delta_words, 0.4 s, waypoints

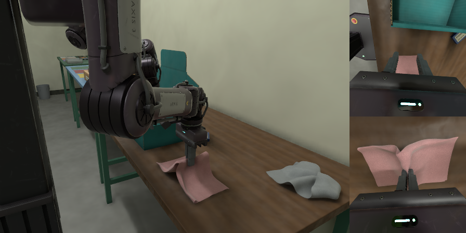R 48 386 672, -1 100 0, -49 -1 87, 3. L -64 313 825, 16 98 8, 86 -18 48, 42. Base. Camera 446, 0 33 94, 100 0 0

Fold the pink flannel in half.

R left 2 up 32 near 2 tipaway 0 open 2 L right 0 B500500500
